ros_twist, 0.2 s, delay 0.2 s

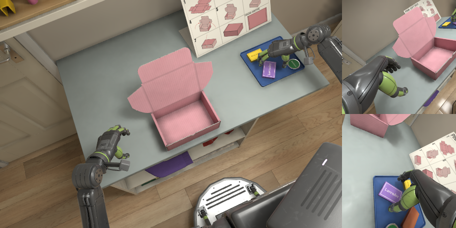R 543 -358 908, 0 0 -100, 59 80 0, 83, tips 15 -2 125, 23 94 126, 6 97 126, -10 40 66, -22 39 59. L 435 332 1028, 4 -28 -96, -93 33 -14, 62, tips 15 -8 124, 21 -85 126, 4 -86 125, -12 -85 121, -27 -88 109. Base. Camera 125 211 1867, 38 -7 -92, -40 -91 -9

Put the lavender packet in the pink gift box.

right_twist: {linear: {x: 0.000, y: 0.001, z: -0.060}, angular: {x: 0.00, y: 0.00, z: 0.00}}
right_gripper: {position: 0.081}
right_thumb: {thumb_x: 0.000, thumb_y: -0.008, thumb_z: 0.000}
right_index: {index_x: 0.000, index_y: 0.007, index_z: -0.003}
right_middle: {middle_x: 0.000, middle_y: 0.008, middle_z: 0.000}
right_ring: {ring_x: 0.000, ring_y: 0.000, ring_z: 0.000}
right_little: {little_x: 0.000, little_y: 0.000, little_z: 0.000}
left_twist: {linear: {x: 0.000, y: 0.000, z: 0.000}, angular: {x: 0.00, y: 0.00, z: 0.00}}
left_gripper: {position: 0.062}
left_thumb: {thumb_x: 0.000, thumb_y: 0.000, thumb_z: 0.000}
left_index: {index_x: 0.000, index_y: 0.000, index_z: 0.000}
left_middle: {middle_x: 0.000, middle_y: 0.000, middle_z: 0.000}
left_ring: {ring_x: 0.000, ring_y: 0.000, ring_z: 0.000}
left_little: {little_x: 0.000, little_y: 0.000, little_z: 0.000}
cmd_vel: {linear: {x: 0.000, y: 0.000}, angular: {z: 0.00}}
